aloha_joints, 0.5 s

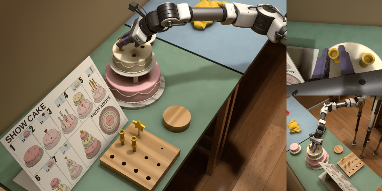R joints 6 90 -78 80 -117 60 34, 860 435 245, 55 51 -66, 68 -73 0, 18. Torso joints 611. Base. Camera -121 974 1199, 56 -36 -75, -55 -84 -1
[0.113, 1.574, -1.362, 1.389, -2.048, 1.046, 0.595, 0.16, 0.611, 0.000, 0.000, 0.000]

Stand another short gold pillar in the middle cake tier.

[0.114, 1.566, -1.364, 1.387, -2.048, 1.039, 0.595, 0.32, 0.611, 0.000, 0.000, 0.000]
